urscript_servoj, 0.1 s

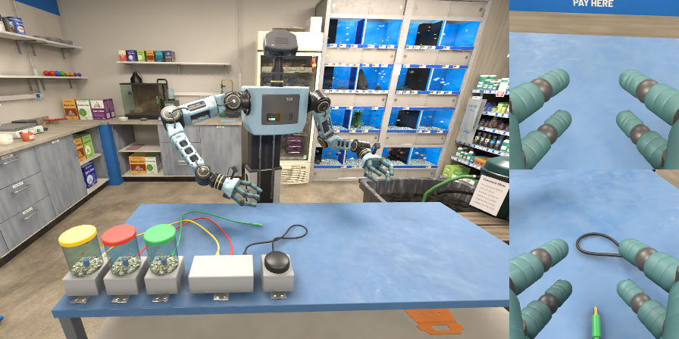R joints 11 80 -52 106 -2 32 143, 427 -224 988, 46 83 -32, 87 -49 0, 36, tips 19 -26 131, 19 26 131, -19 26 131, -19 -26 131. L joints -26 28 13 125 42 -30 79, 498 308 1043, 93 -20 -32, -21 -98 0, 36, tips 19 26 131, 19 -26 131, -19 -26 131, -19 26 131. Torso joints 821. Base. Camera 1200 -481 1411, -89 29 -35, 30 95 1
servoj([0.1965, 1.3996, -0.9145, 1.8518, -0.0416, 0.5581, 2.4991]) # right
rq_move(173) # right
set_thumb([0.019, -0.026, 0.131]) # right
set_index([0.019, 0.026, 0.131]) # right
set_middle([-0.019, 0.026, 0.131]) # right
set_ring([-0.019, -0.026, 0.131]) # right
servoj([-0.4606, 0.4926, 0.2256, 2.1882, 0.7271, -0.5170, 1.3829]) # left
rq_move(174) # left
set_thumb([0.019, 0.026, 0.131]) # left
set_index([0.019, -0.026, 0.131]) # left
set_middle([-0.019, -0.026, 0.131]) # left
set_ring([-0.019, 0.026, 0.131]) # left
set_torso([0.821])
set_base([0.000, 0.000, 0.0000])

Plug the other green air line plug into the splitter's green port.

servoj([0.1934, 1.3568, -0.9257, 1.8066, -0.0585, 0.5694, 2.4845]) # right
rq_move(200) # right
set_thumb([0.019, -0.020, 0.131]) # right
set_index([0.019, 0.020, 0.131]) # right
set_middle([-0.019, 0.015, 0.131]) # right
set_ring([-0.019, -0.015, 0.131]) # right
servoj([-0.4615, 0.4924, 0.2260, 2.1893, 0.7269, -0.5171, 1.3829]) # left
set_base([0.000, 0.000, 0.0002])
